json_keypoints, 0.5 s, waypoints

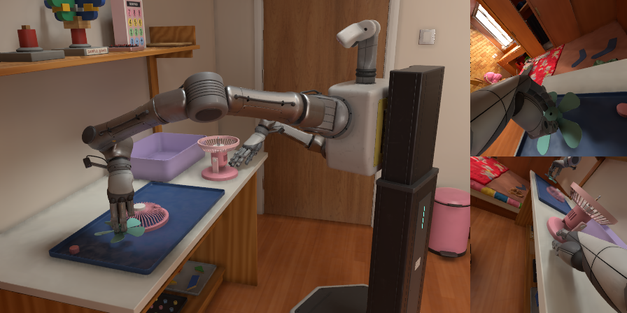R 574 -40 0, 1 5 -100, 10 99 5, 39, tips 30 105 101, 29 155 104, 5 165 110, -19 157 105. L 383 761 85, -5 2 -100, 86 -50 -5, 27, tips 15 -26 134, 26 -70 135, 7 -70 135, -11 -45 62. Base. Camera -539 1296 594, 64 -70 -30, -74 -67 -3
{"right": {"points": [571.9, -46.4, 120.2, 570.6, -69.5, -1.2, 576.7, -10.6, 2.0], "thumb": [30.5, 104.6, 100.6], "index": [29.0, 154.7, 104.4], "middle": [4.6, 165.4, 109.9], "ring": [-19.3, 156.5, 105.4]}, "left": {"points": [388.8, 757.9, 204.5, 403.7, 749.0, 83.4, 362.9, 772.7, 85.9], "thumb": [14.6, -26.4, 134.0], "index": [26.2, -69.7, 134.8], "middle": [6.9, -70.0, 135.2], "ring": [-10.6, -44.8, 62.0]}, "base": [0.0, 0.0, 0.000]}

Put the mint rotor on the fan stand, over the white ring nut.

{"right": {"points": [572.5, -41.3, 113.8, 570.7, -63.1, -6.2, 575.3, -19.0, -6.1], "thumb": [30.4, 103.8, 101.1], "middle": [4.5, 151.8, 122.9], "ring": [-18.7, 155.9, 105.7]}, "left": {"points": [399.1, 734.3, 240.9, 407.9, 728.8, 120.2, 379.5, 745.3, 121.9], "thumb": [15.6, -45.9, 128.9], "index": [24.6, -61.7, 132.6], "middle": [6.3, -60.6, 131.7]}, "base": [-0.1, 0.2, 0.000]}
